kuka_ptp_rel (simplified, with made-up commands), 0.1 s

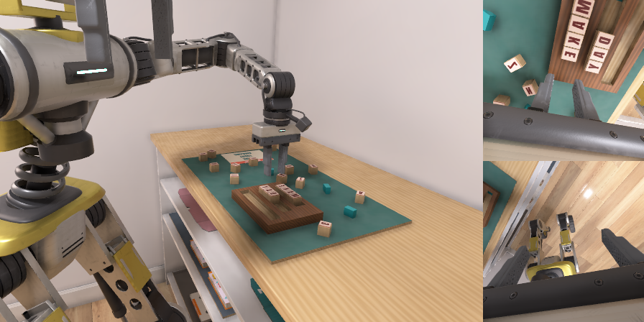R joints 150 44 -109 113 -42 98 -115, 301 -163 361, 0 0 -100, 0 -100 0, 110. L joints 105 64 -116 116 -89 76 0, 389 281 73, 0 0 -100, -76 -65 0, 30. Torso joints 369. Base. Camera 499 -483 365, -24 91 -33, 97 26 2

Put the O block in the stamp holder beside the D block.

R: PTP_REL {A1 0.05, A2 -0.11, A3 0.06, A4 -0.31, A5 0.11, A6 0.21, A7 -0.09}
L: PTP_REL {A1 1.69, A2 4.37, A3 -1.16, A4 -1.35, A5 0.00, A6 1.28, A7 -5.10}
SET_torso({t1 -1.6})
